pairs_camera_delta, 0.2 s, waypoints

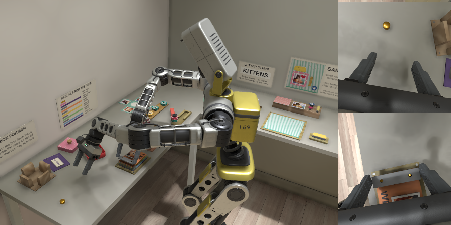R -203 217 1490, -28 96 7, -86 -28 42, 88. L -385 241 1360, -43 90 8, -68 -38 62, 66. Base. Camera 1007, 3 -86 -50

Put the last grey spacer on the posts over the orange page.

R: position x=+0 y=+5 z=+3 rotation rx=-0.6 ry=+0.1 rz=-0.7 grip=-3 | L: position x=+0 y=+0 z=+0
